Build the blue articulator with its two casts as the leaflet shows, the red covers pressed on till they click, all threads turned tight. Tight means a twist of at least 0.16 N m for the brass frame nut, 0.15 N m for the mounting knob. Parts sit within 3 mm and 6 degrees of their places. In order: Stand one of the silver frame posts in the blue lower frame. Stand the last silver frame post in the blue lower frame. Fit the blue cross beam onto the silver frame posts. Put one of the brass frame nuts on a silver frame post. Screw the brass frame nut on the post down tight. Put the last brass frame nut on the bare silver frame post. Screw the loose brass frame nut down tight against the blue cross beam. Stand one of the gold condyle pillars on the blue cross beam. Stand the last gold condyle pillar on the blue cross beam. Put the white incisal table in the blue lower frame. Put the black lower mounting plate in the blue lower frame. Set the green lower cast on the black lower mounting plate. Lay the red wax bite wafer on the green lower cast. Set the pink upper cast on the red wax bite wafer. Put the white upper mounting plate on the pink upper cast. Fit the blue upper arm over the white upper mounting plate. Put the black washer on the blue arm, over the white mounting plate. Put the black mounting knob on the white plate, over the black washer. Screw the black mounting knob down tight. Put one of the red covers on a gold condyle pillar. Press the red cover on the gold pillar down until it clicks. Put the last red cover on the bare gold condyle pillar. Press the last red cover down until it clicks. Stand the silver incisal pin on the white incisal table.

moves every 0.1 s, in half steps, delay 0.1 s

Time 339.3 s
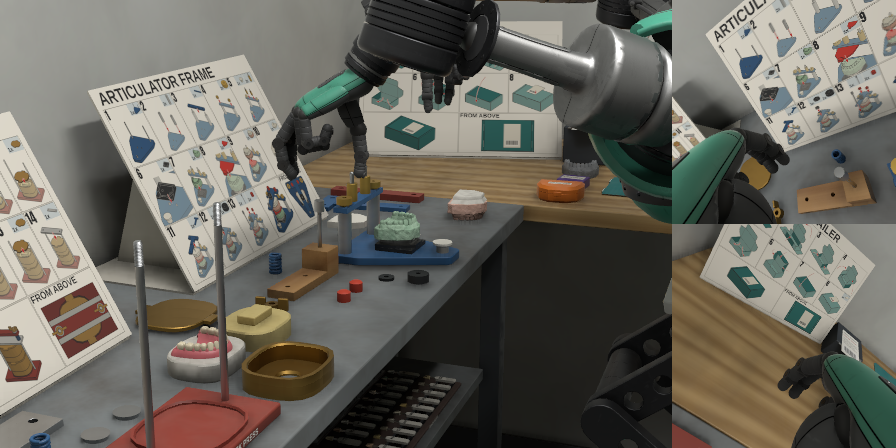C515 R542576722500600500539500592068t515505624i524588626m507589626r490540565l479539559e617530702 L494577602501600500598499478073t515497625i524409626m506409625r490460566l478461560e520523510

L475488466502538502500
L488494481500522502500
L495498494
hold
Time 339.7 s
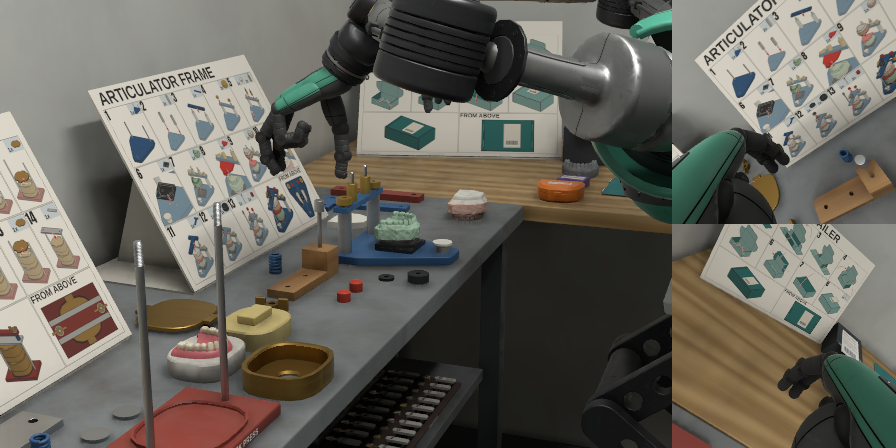C515 R542576722500600500539500592068t515505624i524588625m507589626r490540565l479539559e617530702 L490576597500600500592500461073t515497625i524409626m506409625r490460566l478461560e522526502

hold
B500501500
B500507500
B499518500
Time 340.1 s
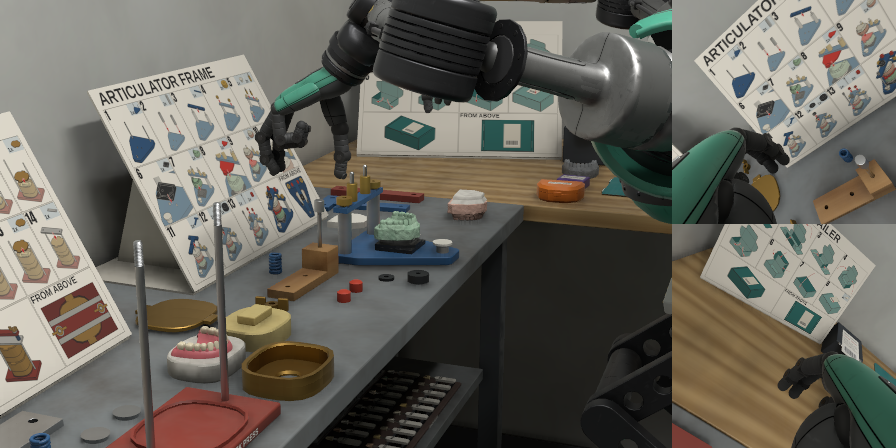C515 R542576722500600500539500592068t515505624i524588626m507589626r490540565l479539559e617530701 L490576597500600500592500461073t515497625i524409626m506409625r490460566l478461560e522526501

B498531499
B497542499
B497551499
B497555499
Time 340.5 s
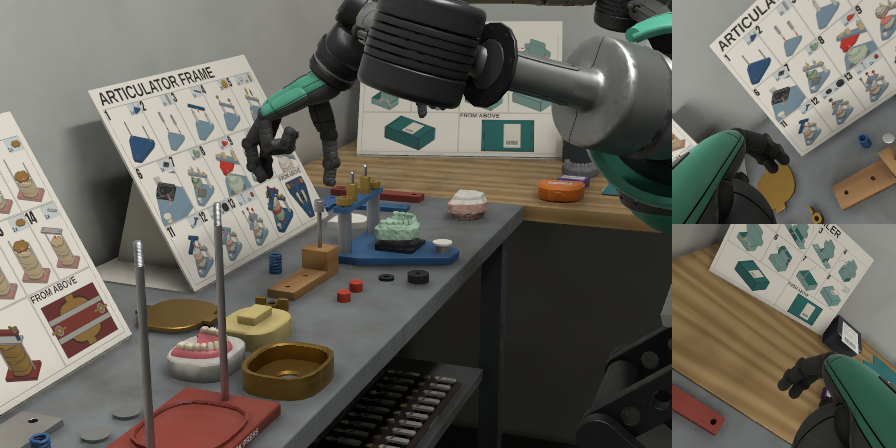C515 R538576709500600500539500592068t515505624i524588625m507589626r490540565l479539559e614530691 L486576584500600500592500461073t515497625i524409626m506409625r490460566l478461560e518526491

B497556499
B497552499
B498546499
B498536499
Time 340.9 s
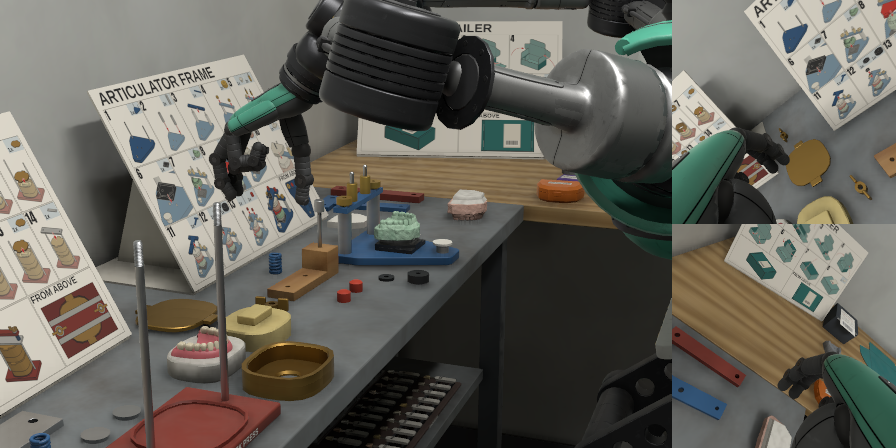C515 R530575685501600500539500592068t515505624i524588626m507589626r490540565l479539559e605530665 L478576561500600500592500461073t515497625i524409626m506409625r490460566l478461560e509526466

B499524499
B499511500
hold
hold
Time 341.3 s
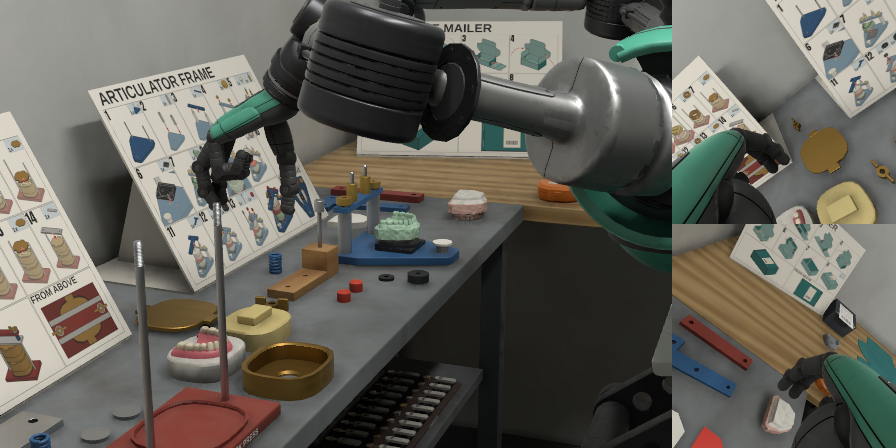C515 R528576680501600500540500592068t515505624i524588626m507589626r490540565l479539559e603530659 L476576555500600500592500461073t515497625i524409626m506409625r490460566l478461560e507526460

hold
hold
hold
hold
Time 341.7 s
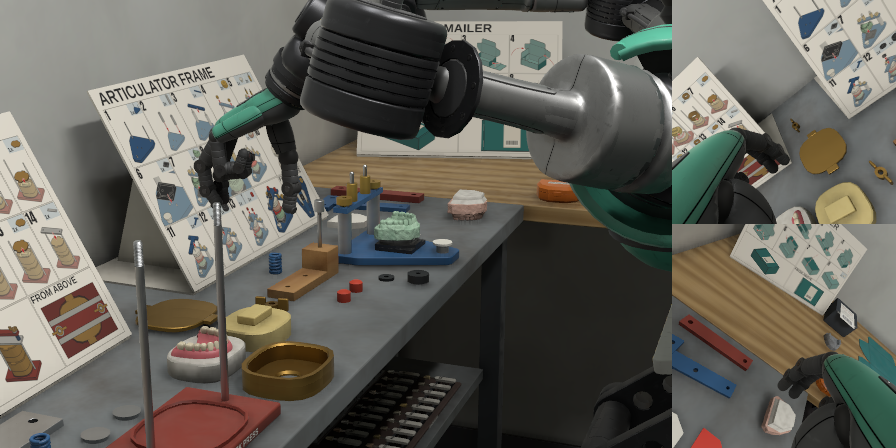C515 R529576680501600500540500592068t515505624i524588626m507589626r490540565l479539559e603530659 L476576555500600500592500461073t515497625i524409626m506409625r490460566l478461560e507526460

hold
hold
Rt500498500i499503500m499494499
Rt500493500i496508500m498478490
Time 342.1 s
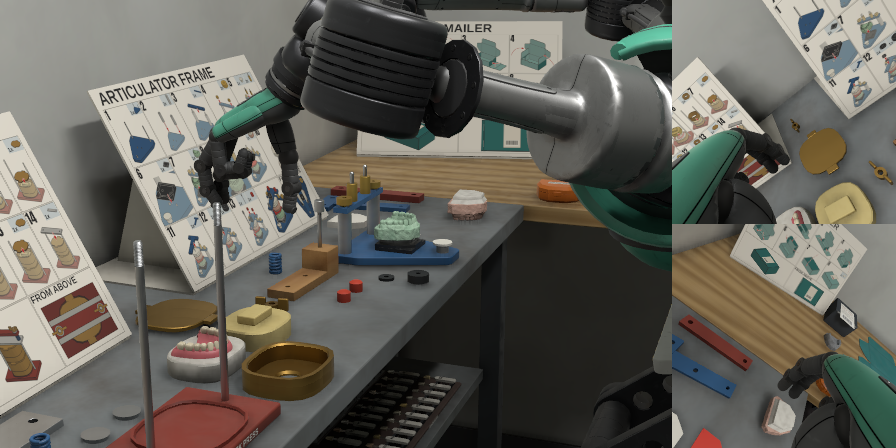C515 R529576680500600500540500592068t515505624i524589626m506588625r490540565l479539559e603530659 L476576556500600500592500461073t515497625i524409626m506409625r490460566l478461560e507526460

Rt500487500i494513500m499463472
Rt500485499i493514498m500463459
Rt500489498i498509498m499478463
Rm500491479
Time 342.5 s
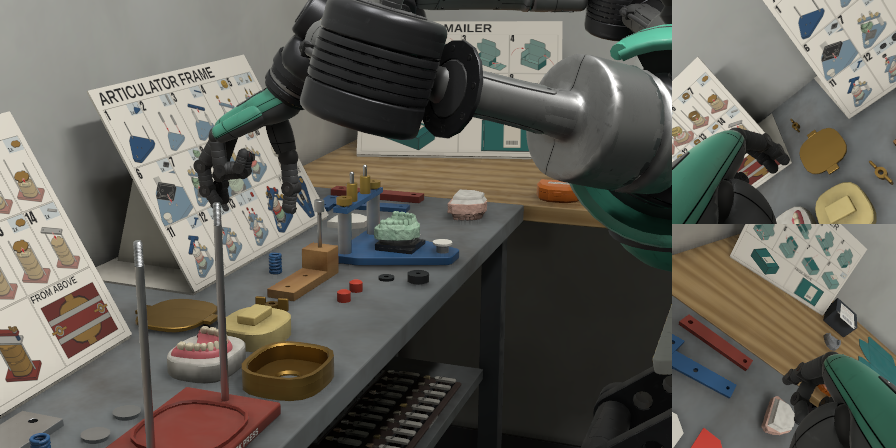C515 R529576680500600500540500592070t515490624i518603625m505546586r490540565l479539559e603530659 L476576556500600500592500461073t515497625i524409626m506409625r490460566l478461560e507526460

Ri497502499m501498490
Rt500499500m501499495
hold
hold
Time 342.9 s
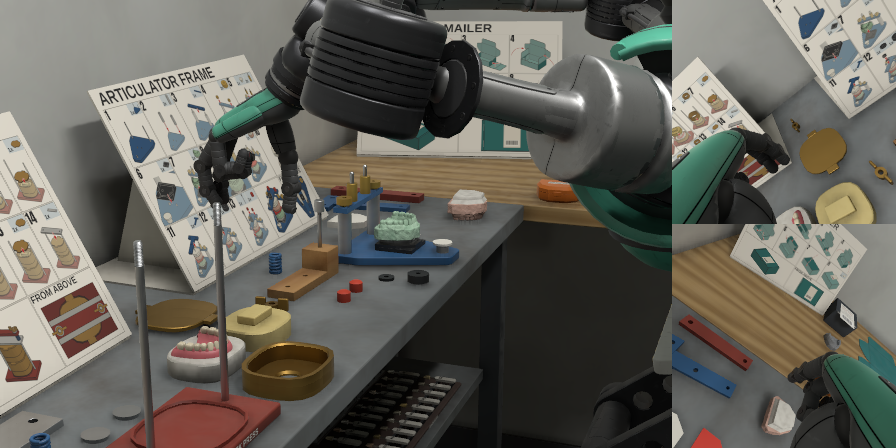C515 R529576680500600500540500592072t515487623i515605624m506543575r490540565l479539559e603530659 L476576556500600500592500461073t515497625i524409626m506409625r490460566l478461560e507526460

R502518494t500508502i500498501
R503540486t500512502i500492502
R506566480t500511501i500489501
R506580476t500510499i500488500
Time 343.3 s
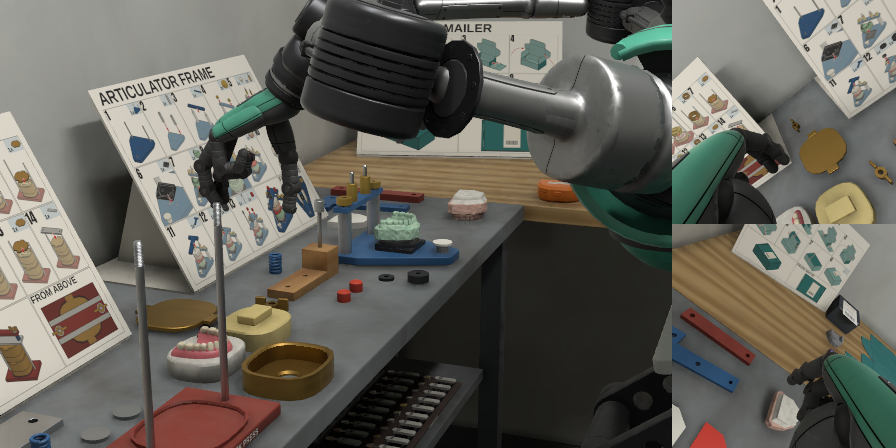C515 R529581678500600500540500592060t515496625i515600625m506543575r490540565l479539559e604532660 L476576556500600500592500461073t515497625i524409626m506409625r490460566l478461560e507526460

R506588474t500509495i500489494
R506586474500498502500t500511488i500488486e496516502
R504574478t501512483i501488483e496516502
R504556482t501509486i501490488e496514502
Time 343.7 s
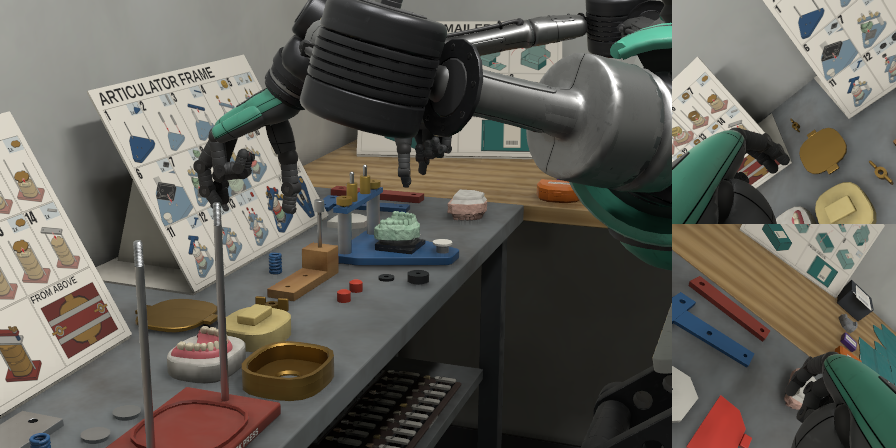C515 R530601673500600500539500592035t516512614i515580613m506543575r490540565l479539559e603537661 L476575556500600500592500461073t515497625i524409626m506409625r490460566l478461560e507526460

R503534490t501511492i502490495r500501501e496512502
R500508498t500510497i501490499
Rt500505500i500495500
Rt500501500i500495500
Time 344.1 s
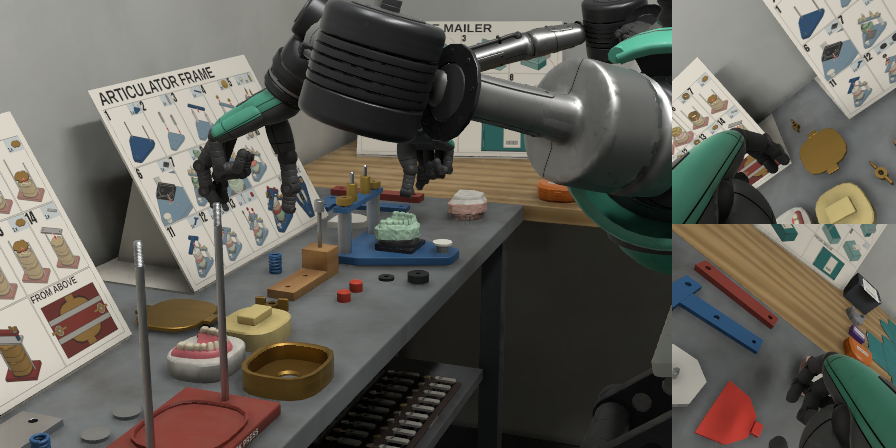C515 R531605672500600500539500592018t516523606i517569608m506543575r490540566l479539560e603538661 L476576556500600500592500461073t515497625i524409626m506409625r490460566l478461560e507527460

hold
Rt500501500
Rt500504500
Rt501504500
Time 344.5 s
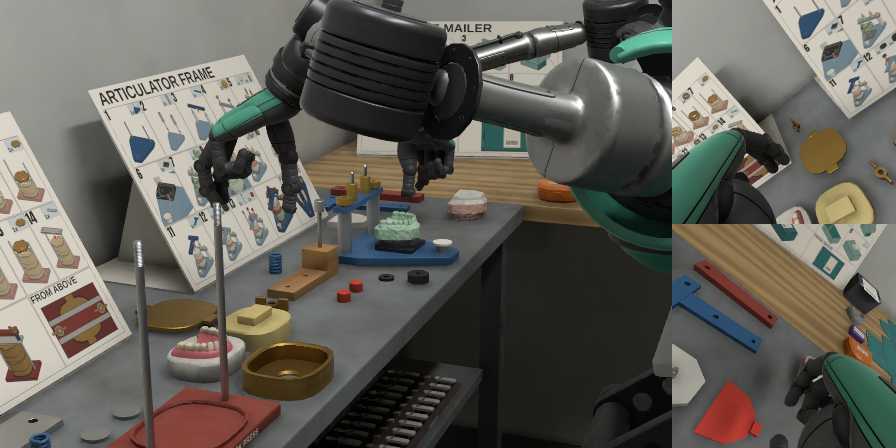C515 R531605672500600500539500592016t516524606i517566608m506543574r490541566l479539560e603538661 L476576556500600500592500461073t515497625i524409626m506409625r490460566l478461560e507527460

Rt500502499i500498499m500500499r500500499
Rt501501500i500501500m500501500r500499500
R500502500t500501500i500498500
R500518502i500501500
R500536502498500500500
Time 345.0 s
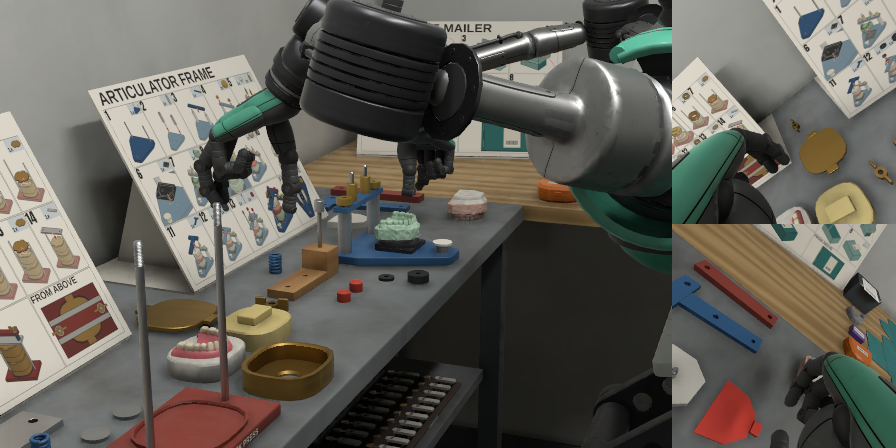C515 R531605672500600500539500592013t517527606i517566608m506544574r490540566l479539559e603538661 L476576556500600500592500461073t515497625i524409626m506409625r490460566l478461560e507527460

R500542502i500501500r500501500
R500540500
R500536500
R500534500
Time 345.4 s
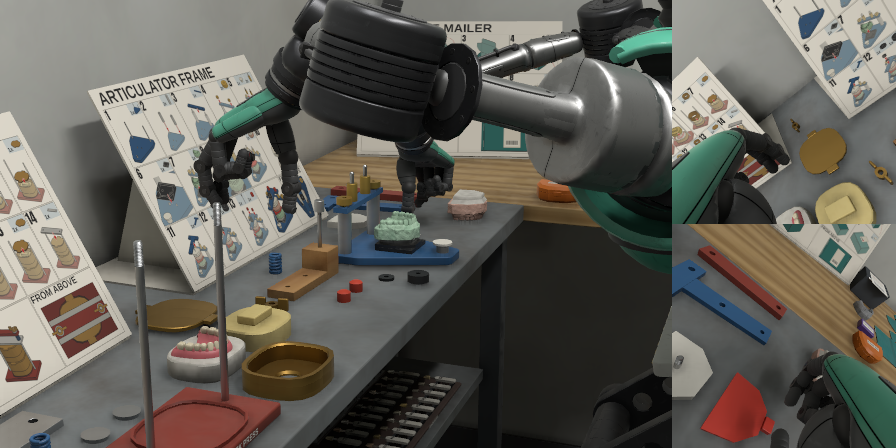C515 R531613672500600499539501592013t517527606i517567607m506544574r490540566l479539559e602541661 L476576556500600500592500461073t515497625i524409626m506409625r490460566l478461560e507527460

R500528500
R500520500
R500510500
hold
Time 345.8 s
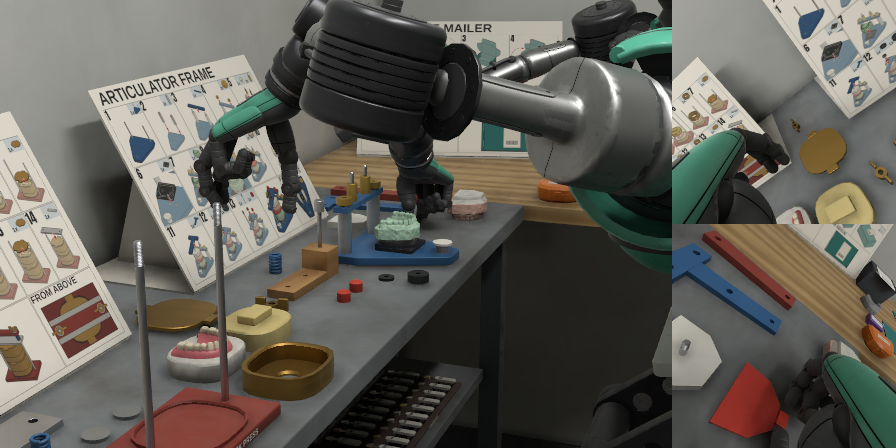C515 R531620672500600499539501592013t517527606i517567608m506544574r490541566l479539560e600543661 L476576556500600500592500461073t515497625i524409626m506409625r490460566l478461560e507527460

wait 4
R500500498
hold
hold
hold
Rt500505500i500495500
hold
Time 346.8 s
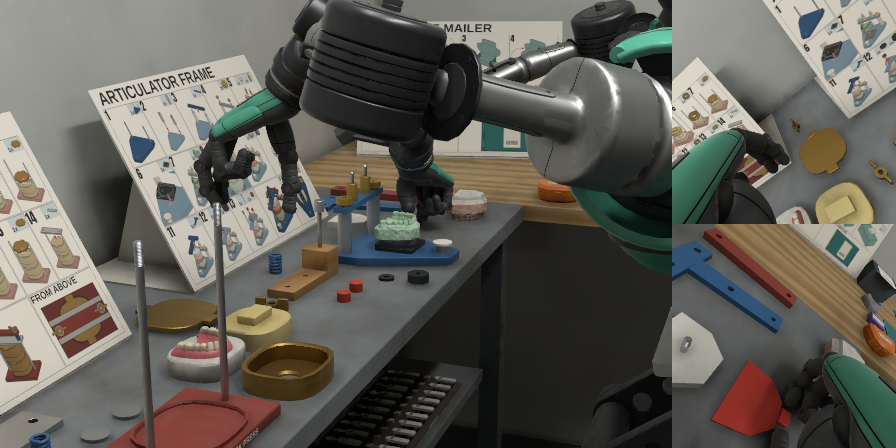C515 R531620672500600499539501592012t517528606i517566608m506544574r490541566l479539560e600543661 L476576556500600500592500461073t515497625i524409626m506409625r490460566l478461560e507527460

hold
Ri501495500
Ri500495500
Rt500501500
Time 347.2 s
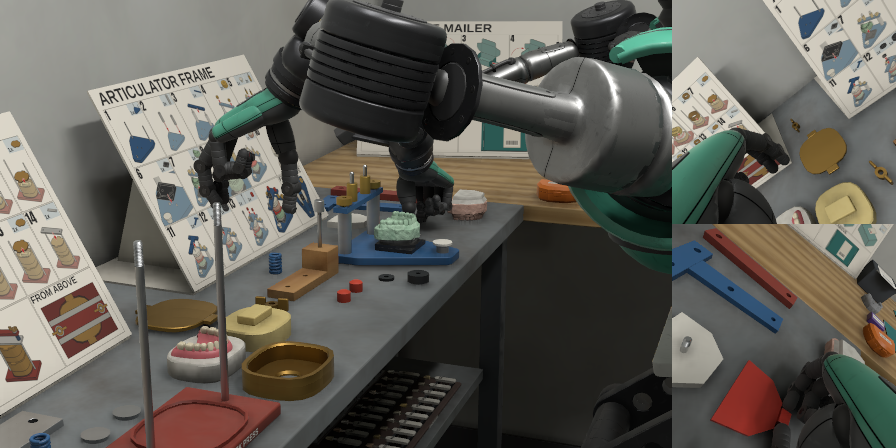C515 R531620672500600499539501592004t517532606i518560608m506544574r490541566l479539560e600543661 L476576556500600500592500461073t515497625i524409626m506409625r490460566l478461560e507527460

Ri500499500
Rt501505497i501494497m500500498r500500499l500501499
R502502500t502512493i503488492m500500497r500500497l501500498
Rt503517490i504483489m500500497l501500497
Rm500500497r500500497l501500497
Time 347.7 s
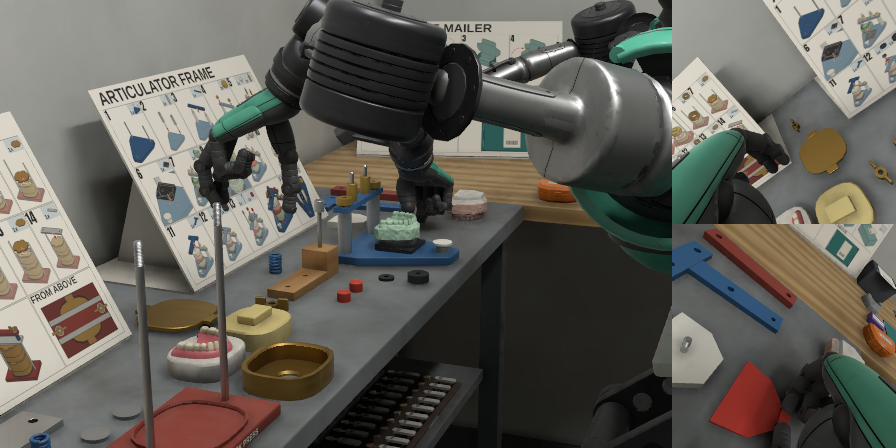C515 R531620672500600499539501592002t518534606i521558607m506544572r490541564l479539558e600543661 L476576556500600500592500461073t515497625i524409626m506409625r490460566l478461560e507527460

R500502500t501518490i501482489m500500497r500500497
Rt502518490m500500497l500500498
Rm500500497r500500497l500500498
Rm500500497l500500498
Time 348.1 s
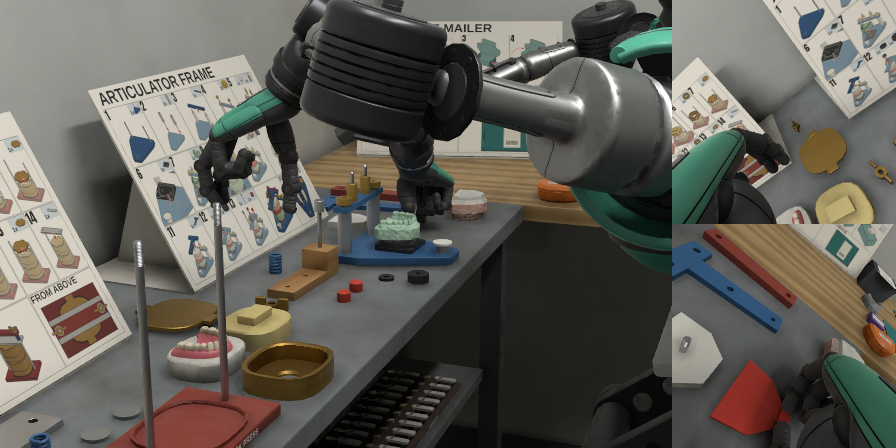C515 R531620672500600499539501592002t518534606i519558608m506544569r491540561l479539555e600543661 L476576555500600500592500461073t515497625i524409626m506409625r490460566l478461560e507527460

R500502500m500500497r499500497l500501498
hold
Rm500500497r500501498l500501498
hold
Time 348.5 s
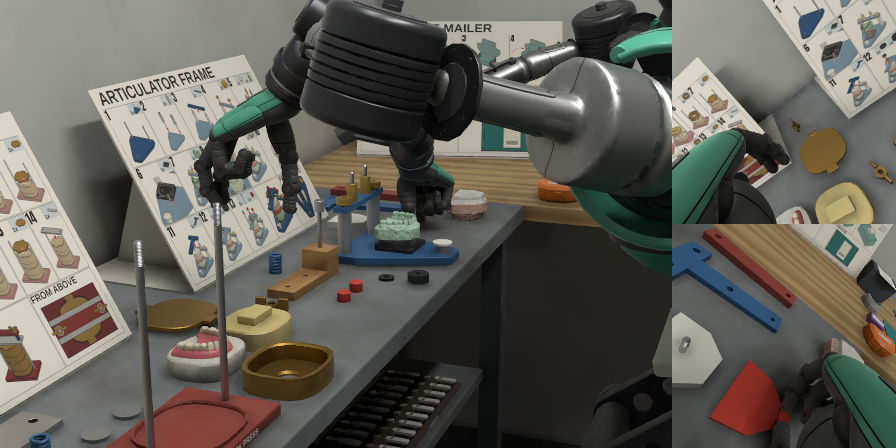C515 R531620672500600499539501592002t518534606i519558608m507544565r490540559l479540553e600543661 L476576556500600500592500461073t515497625i524409626m506409625r490460566l478461560e507527460

hold
R500498500m500501499r499501499l500501499
R500496500
R500488500
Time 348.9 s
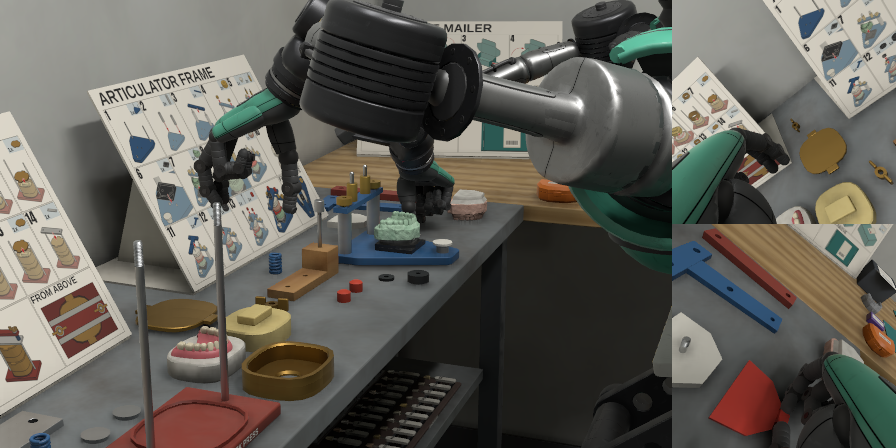C515 R531620672500600499539501592003t518534606i519558608m507545563r490542557l478541551e600543661 L476576556500600500592500461073t515497625i524409626m506409625r490460566l478461560e507527460

R500478500i504482487r500501499
R500462500
R500448498
R501426494
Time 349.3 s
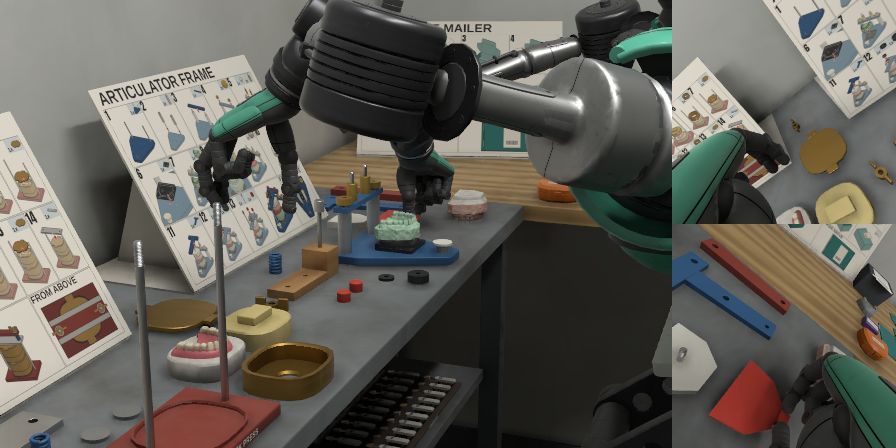C515 R531612672500600499539501592003t518533607i518558608m507545563r490542556l478541551e602541661 L476576556500600500592500461073t515497625i524409626m506409625r490460566l478461560e507527460

R499410486
R500404474e506470499
R499406462500502500500e498464496
R499416446
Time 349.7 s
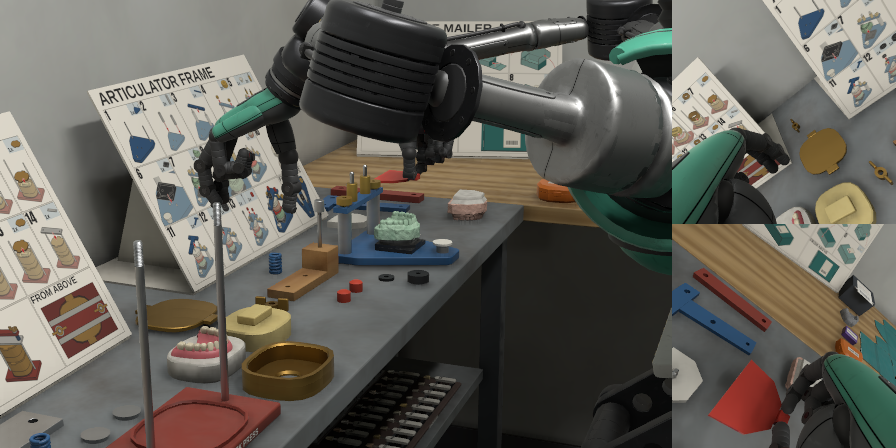C515 R531596668499600499539501592003t518533607i518558608m507545563r490542556l478541551e604538661 L476576556500600500592500461073t515497625i524409626m506409625r490460566l478461560e507527460

R498424432e483466491
R499446418e473450484
R497466411e468438477
R497502411502502498500e462454479
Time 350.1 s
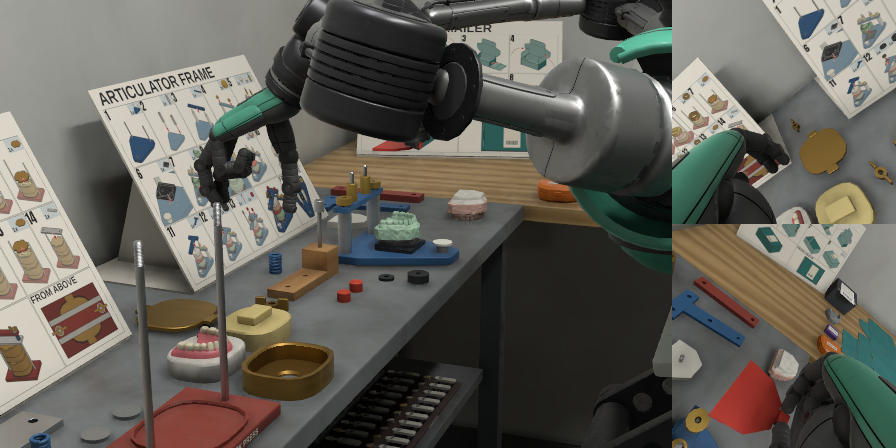C515 R531582651499600499540501592003t518533607i518558608m507545563r490542556l478541551e599526658 L476576556500600500592500461073t515497625i524409626m506409625r490460566l478461560e507527460

R499534420e455480482
R499566436e455504488
R498582452e458516492
R499576466e466520495
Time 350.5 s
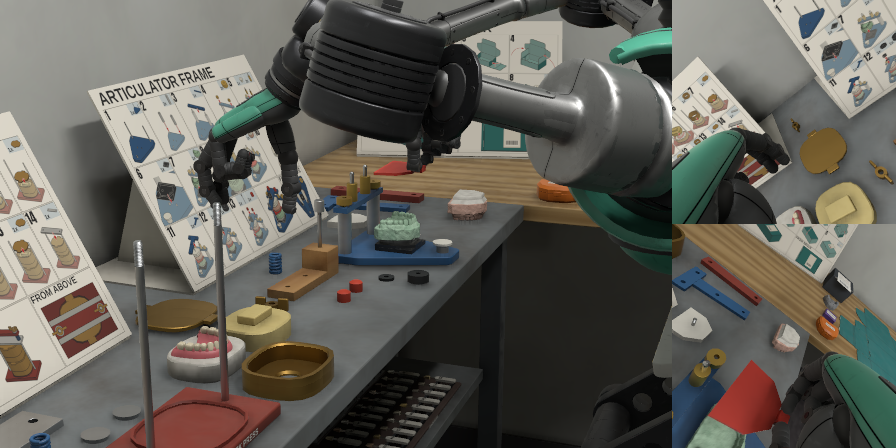C515 R530593637500600501541499591003t518533607i518558608m507545563r490542556l478541551e590525655 L476576556500600500592500461073t515497625i524409626m506409625r490460566l478461560e507527460

R500558476e474518496
R501532486e488510499
hold
R500500500
